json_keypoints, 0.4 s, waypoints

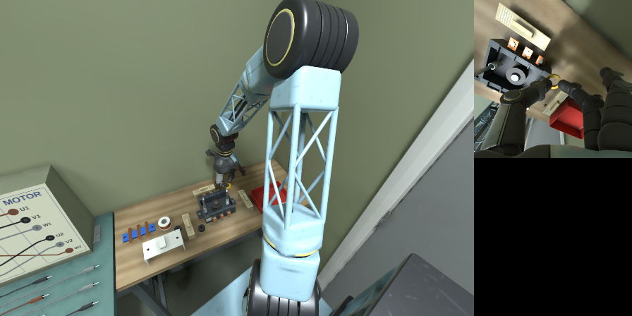R 548 -183 940, 0 0 -100, 32 -95 0, 10, tips 0 -14 176, 30 95 176, 0 20 178, -30 97 176. Camera 8 154 1648, 61 -44 -66, -59 -81 0
{"arm": {"points": [547.7, -183.0, 1060.4, 542.6, -168.5, 940.4, 552.4, -197.1, 940.4], "thumb": [0.0, -13.8, 175.8], "index": [30.3, 94.9, 176.0], "middle": [0.0, 19.7, 178.3], "ring": [-30.3, 96.6, 175.9]}}

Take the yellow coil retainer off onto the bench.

{"arm": {"points": [544.7, -253.9, 1025.8, 542.7, -244.0, 905.8, 549.2, -262.9, 905.8], "thumb": [0.0, 23.0, 152.0], "index": [30.3, 94.8, 176.1], "middle": [0.0, -35.2, 139.3]}}
